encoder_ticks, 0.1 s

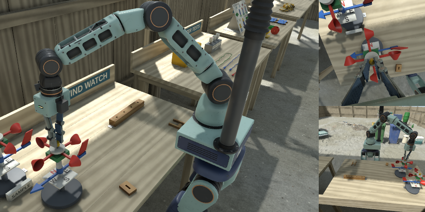R joints -38 41 19 77 -14 64 56, 413 447 263, 1 0 -100, 4 -100 0, 17. Torso joints 421. Base. Camera -249 1006 919, 39 -76 -52, -86 -50 9
1621,2518,2269,2919,1884,2776,2686,17,421,0,0,2048

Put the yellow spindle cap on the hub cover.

1621,2521,2268,2923,1884,2769,2686,8,421,0,0,2048
